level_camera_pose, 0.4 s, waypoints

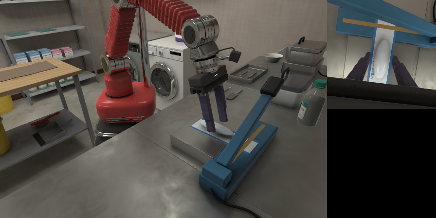R 150 354 515, 21 96 -19, -70 1 -72, 61. Camera 427, -2 50 87, 100 5 0
R538589379521596481430501428061

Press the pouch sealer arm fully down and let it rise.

R545569384520596482430501428012
